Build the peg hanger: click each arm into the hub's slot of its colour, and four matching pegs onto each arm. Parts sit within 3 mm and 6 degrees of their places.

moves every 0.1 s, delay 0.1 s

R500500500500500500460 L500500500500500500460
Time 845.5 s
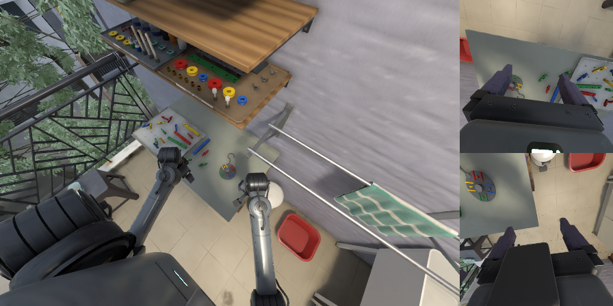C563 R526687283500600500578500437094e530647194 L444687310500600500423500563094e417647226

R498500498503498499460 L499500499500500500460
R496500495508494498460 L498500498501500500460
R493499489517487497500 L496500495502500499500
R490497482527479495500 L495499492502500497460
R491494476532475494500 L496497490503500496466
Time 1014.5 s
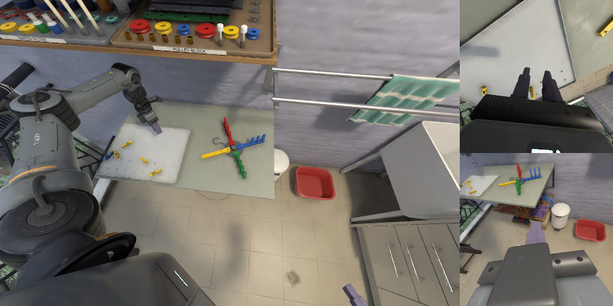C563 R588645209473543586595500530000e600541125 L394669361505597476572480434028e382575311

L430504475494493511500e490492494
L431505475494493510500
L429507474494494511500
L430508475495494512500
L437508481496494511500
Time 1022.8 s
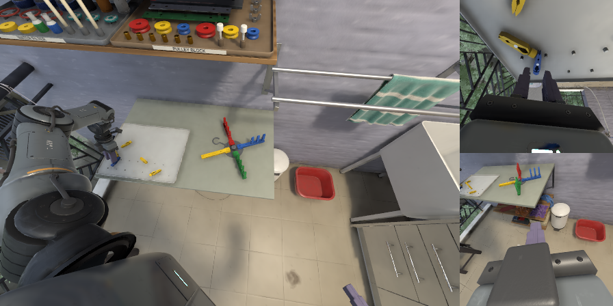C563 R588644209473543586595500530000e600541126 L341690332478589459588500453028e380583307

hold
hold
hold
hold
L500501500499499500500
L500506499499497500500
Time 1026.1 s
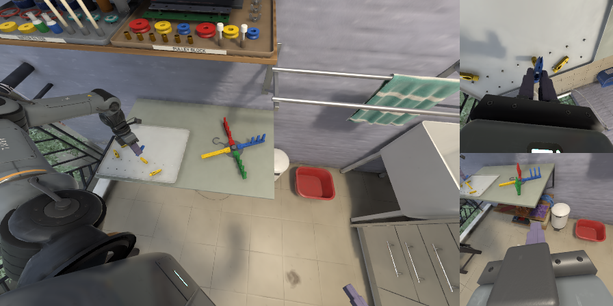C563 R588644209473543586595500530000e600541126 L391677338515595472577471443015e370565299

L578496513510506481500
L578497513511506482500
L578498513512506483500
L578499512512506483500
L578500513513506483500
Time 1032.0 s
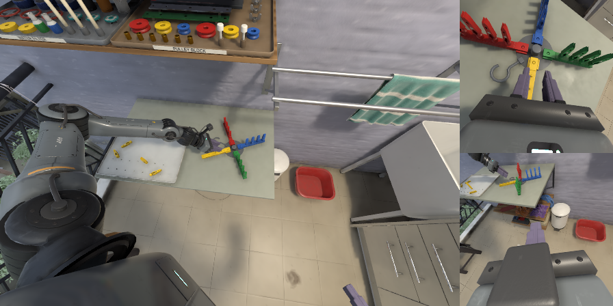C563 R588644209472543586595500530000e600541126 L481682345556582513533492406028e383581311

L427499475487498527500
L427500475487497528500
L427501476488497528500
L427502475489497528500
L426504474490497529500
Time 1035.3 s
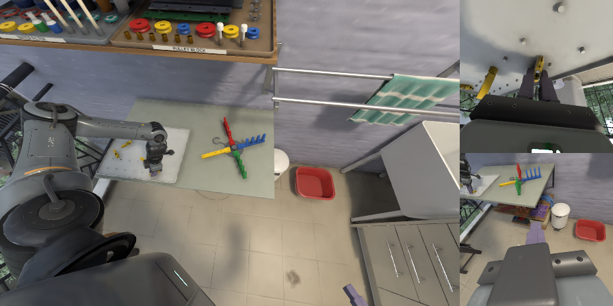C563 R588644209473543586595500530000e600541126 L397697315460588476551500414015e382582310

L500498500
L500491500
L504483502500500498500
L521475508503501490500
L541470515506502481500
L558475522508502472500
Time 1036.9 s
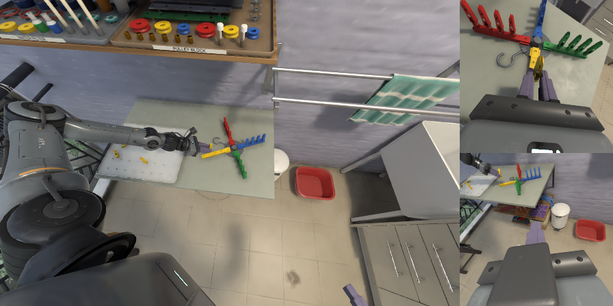C563 R588644209473543586595500530000e600541126 L481681346579557523530496405015e384585310

L519520507506500490500
L507517502
L502511500
L500506500500500499500
L500502500500500499500
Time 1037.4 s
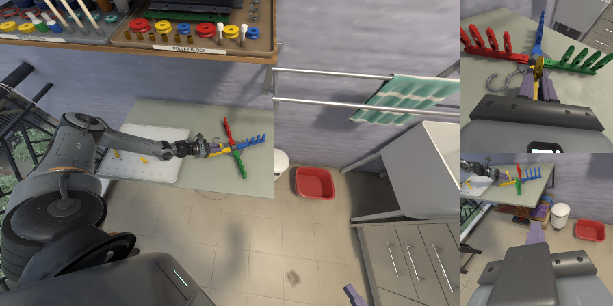C563 R588644209473543586595500530000e600541126 L489688349586544527530499405015e391595311

hold
hold
hold
L500502501
L500504501
L500505500
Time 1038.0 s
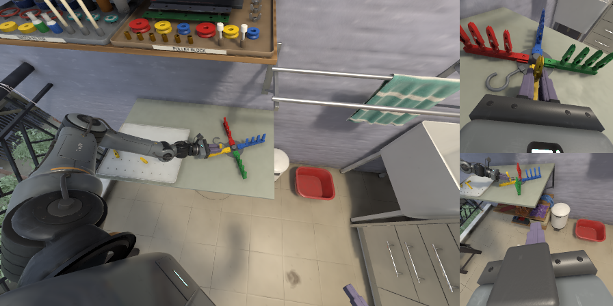C563 R588644209473543586595500530000e600541126 L489689349586544527530500405015e391596311

L500506500
L500505500
L500504500
hold
hold
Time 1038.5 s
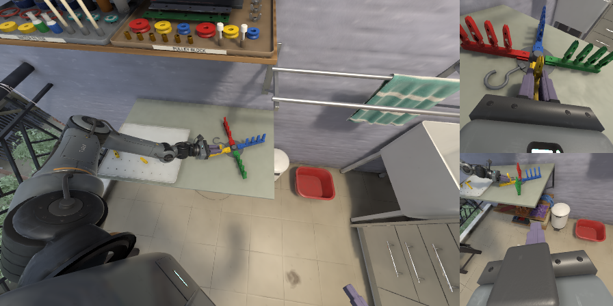C563 R588644209473543586595500530000e600541126 L489691349586544527530499405015e392598311

hold
L499507500
L499513500
L499514499
L498516499
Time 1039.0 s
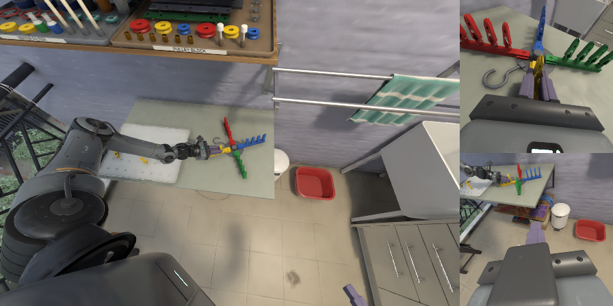C563 R588645209473543586595500530000e601541125 L489692349588540527529500404015e393600311

L498517499499499504500
L498515499
L498508499
L499502499
L499500499
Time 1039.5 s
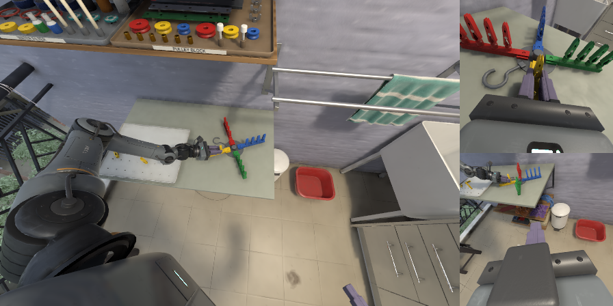C563 R588644209473543586595500530000e600541126 L489693349586543527530500405015e393599311

hold
hold
hold
L500500500500500500513
hold
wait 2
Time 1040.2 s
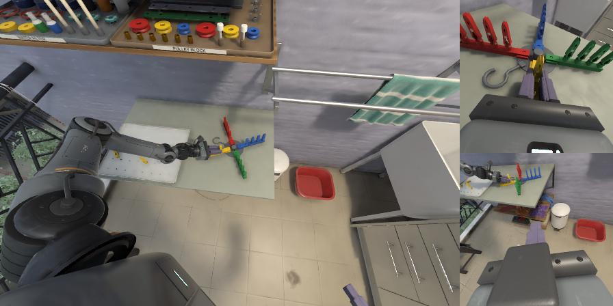C563 R588644209473543586595500530000e600541126 L489693349586544527530500405028e393599311

hold
hold
L496498499
L489495497
L478486494496499500500
L467472492490498500500
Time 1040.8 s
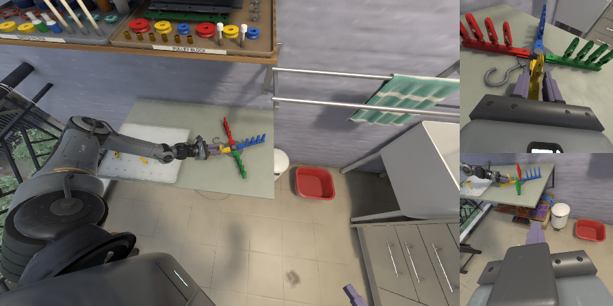C563 R588644209473543586595500530000e600541126 L486691348586544527531499405028e388595310

L455467493481494501500
L444470493471490502500
L437477492463487503500
L432483492459484504500
L431487492458481506500
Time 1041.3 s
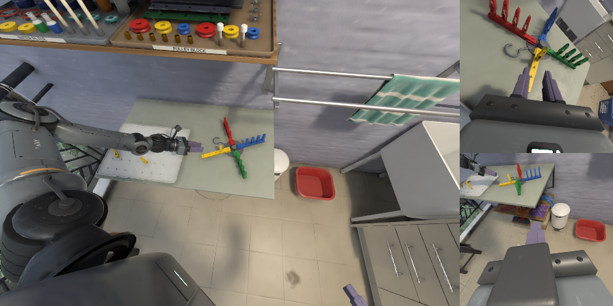C563 R588644209472543586595500530000e600541126 L453675344579560515550451428028e370569300

L431490492458478508500
L431492493459476510500
L431494493460475512500
L431496494461473514500e494489489
L432497494463472516500
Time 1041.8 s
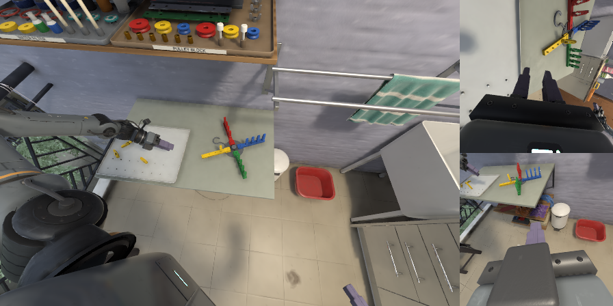C563 R588644209473543586595500530000e600541126 L419671340565576496576435497028e364556291

L433497494465471517500
L432498494467469520500
L437499495471471520500
L446500496477475518500
L461501496483481515500
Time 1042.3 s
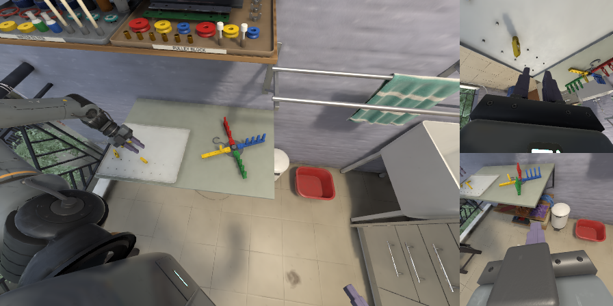C563 R588644209473543586595500530000e600540126 L381669336543587476569486571028e367557294

L477501497489488510500
L489501499495494505500
L496501500498498502500
hold
L500501500500500500500
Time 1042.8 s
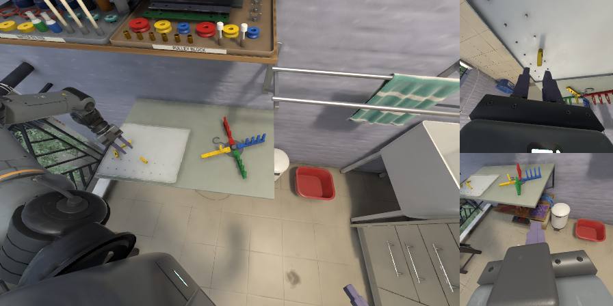C563 R588644209473543586595500530000e600540126 L375669336537588471560500580028e368559296

L500500500
hold
B498502499
B491506495
B481513489
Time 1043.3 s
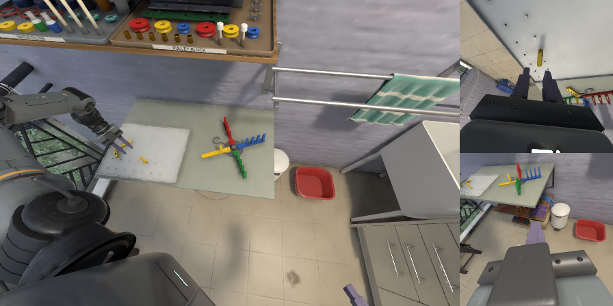C563 R588644209473543586595500530000e599540125 L375669336537588472560500580028e367559296

B471520483
B463526479
B456530475
B451534472
B448536470
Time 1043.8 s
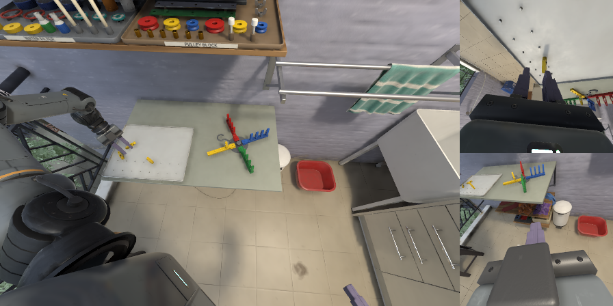C563 R588644209472543586595500530000e600540126 L375669336537588472560500580028e368559296

B448537470
B449536471
B452534472
B457530474
B463526478
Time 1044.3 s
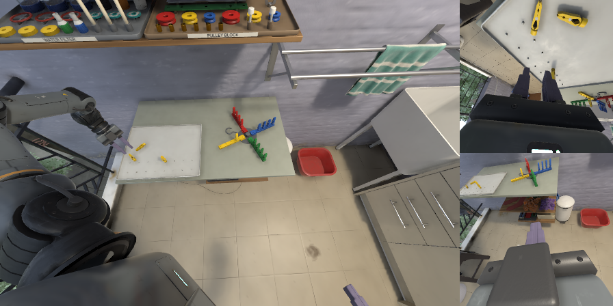C563 R588644209473543586595500530000e600540126 L374669335537588471560500580028e368559296

B470521483
B479514488
B489507494
hold
hold
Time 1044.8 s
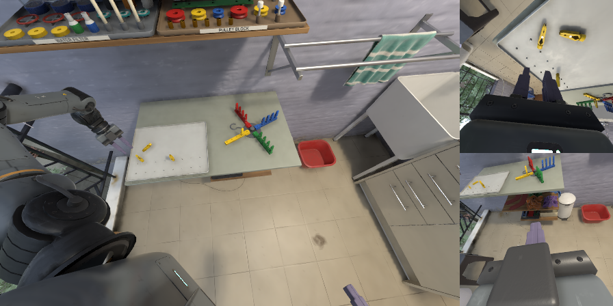C563 R588644209473543586595500530000e600540126 L374669336537588472560500580028e368559296

hold
hold
hold
hold
L499507501
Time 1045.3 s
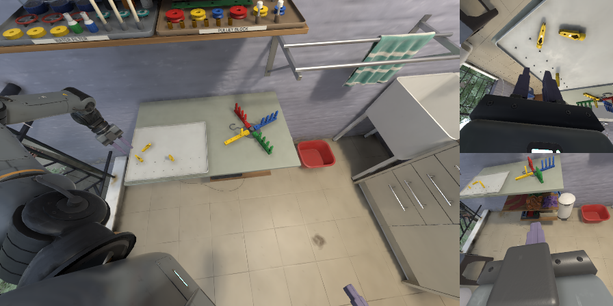C563 R588644209473543586595500530000e600540126 L375669336537588472560500580028e368559296

L497516503
L495529504
L495538504
L497536503
L499527502
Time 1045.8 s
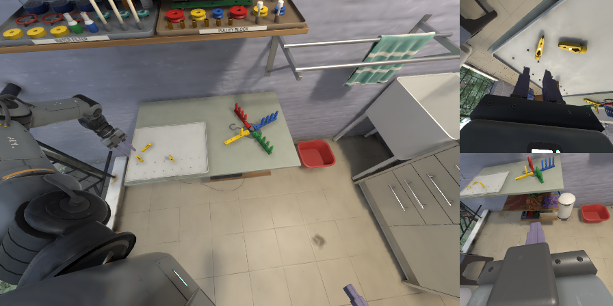C563 R588644209473543586595500530000e600540126 L373685337538588471560500580028e372572302

L499517501
L499509500
L499504500
hold
hold
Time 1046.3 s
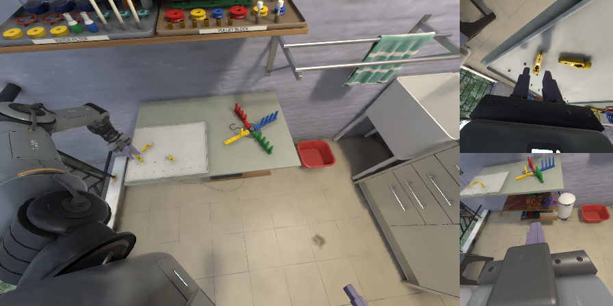C563 R588644209473543586595500530000e600540126 L372690337537588472560500580028e374576303

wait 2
L502506499
L505511497500501500500
L506514496
L506514496
L504510497
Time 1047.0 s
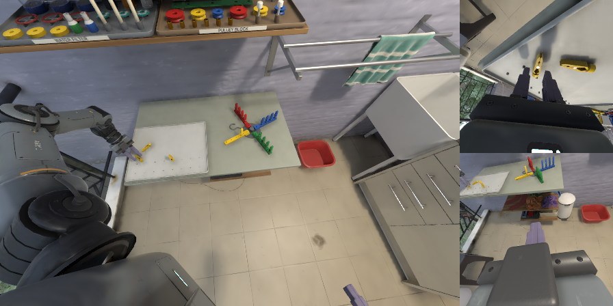C563 R588644209473543586595500530000e600540126 L374695336537588471561500579028e375579303

L502505499
hold
L500500500
hold
hold
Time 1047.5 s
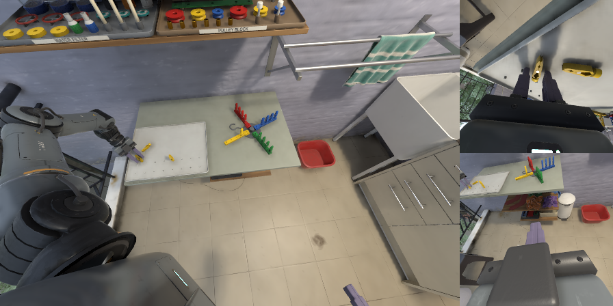C563 R588644209473543586595500530000e600540126 L375697336537588471561500579028e375579303

L500500500500500500472
hold
hold
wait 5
L500499500
L500491500
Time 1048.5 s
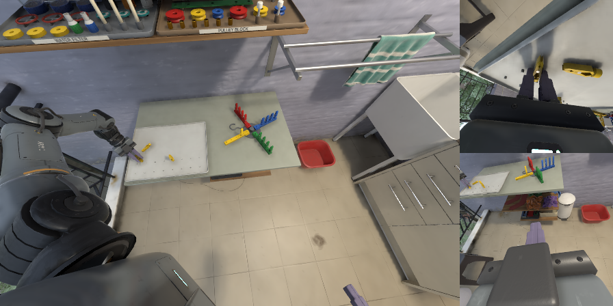C563 R588644209473543586595500530000e600540126 L375697336537588471561500579015e375579303

L503481501501501499500
L514469505505504496500
L530462508510509493500
L550467513516516488500
L566477517521520485500
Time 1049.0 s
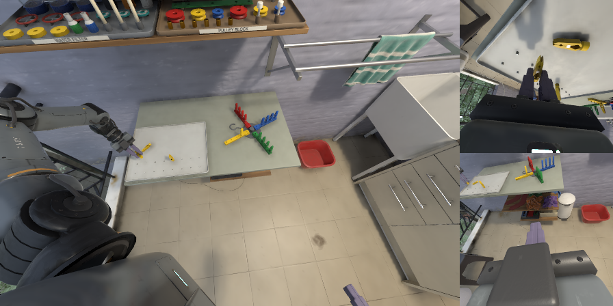C563 R588644209472543586595500530000e600540126 L388681339543588479571482568015e369563298

L574485519525522485500
L575489520527522486500
L574492521529521487500
L575494521530521489500
L575496521531520491500
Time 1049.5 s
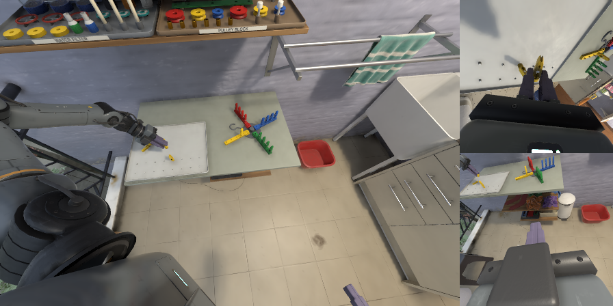C563 R588644209473543586595500530000e600540126 L429675350559580501579441514015e369562298

L575497521532519492500
L574499521533518494500
L574501520533517496500
L574503520534516498500
L574505521535515499500e529540519
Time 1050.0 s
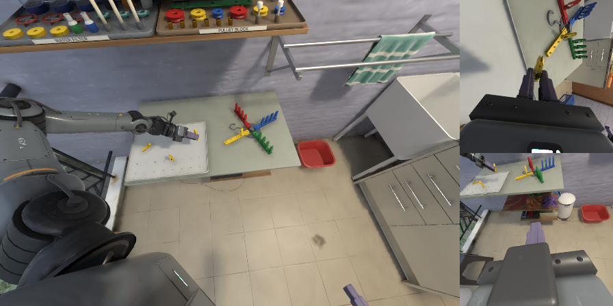C563 R588644209473543586595500530000e600540126 L470674361571566524567445450015e377578306

L573507520536513501500
L571510520536512503500
L564516517532510504500
L555519515527507503500
L537522510519504503500
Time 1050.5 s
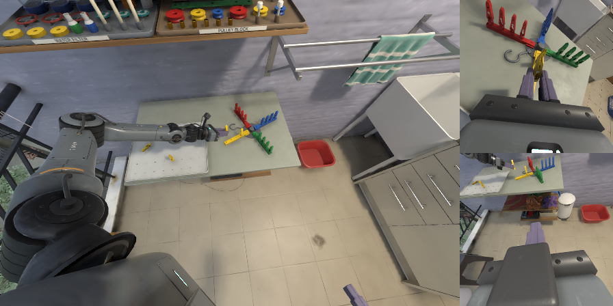C563 R588644209473543586595500530000e600540126 L504679371576549542555486417015e399601314

L521524505512502502500
L508519503
L501512501501501501500
L499506500
hold
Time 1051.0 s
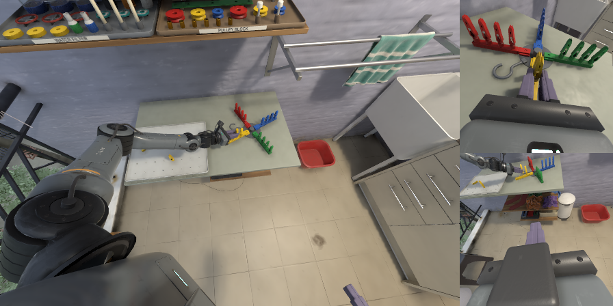C563 R588644209473543586595500530000e600540126 L512687373577544547552500414015e407609313

hold
hold
hold
L499503500500499500500
L499505499
L500506499
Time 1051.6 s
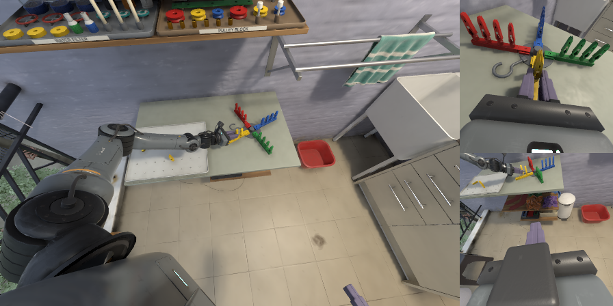C563 R588644209473543586595500530000e600540126 L512689373576544547553500415015e407609313

L500506500
L500505500
L500504500
hold
hold
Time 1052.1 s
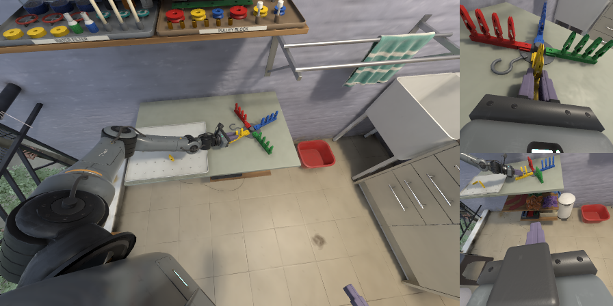C563 R588644209473543586595500530000e600540126 L512691373576544547552500415015e408611312

hold
L499506499
L499512499
L498516498
L498518498
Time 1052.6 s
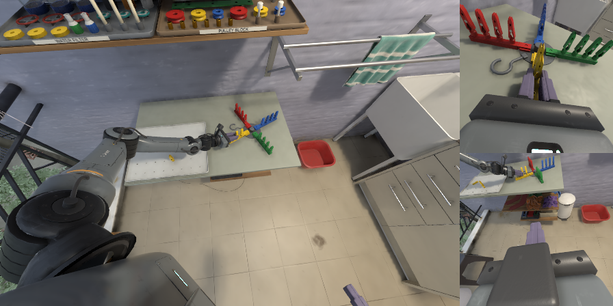C563 R588644209473543586595500530000e600541126 L512692373578540548552500415015e409613312

L498519497
L498516498
L498510498
L499504498
L499502499
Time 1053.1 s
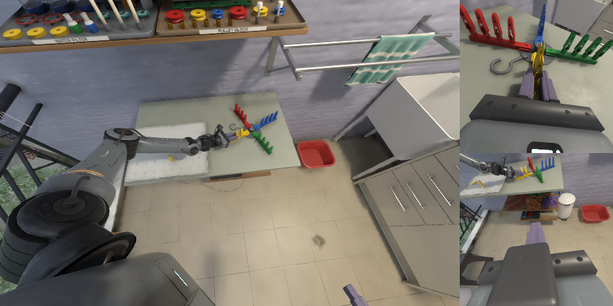C563 R588644209473543586595500530000e600541126 L512692373577542547552500415015e409612312

hold
hold
hold
L499502499499500500513
hold
hold
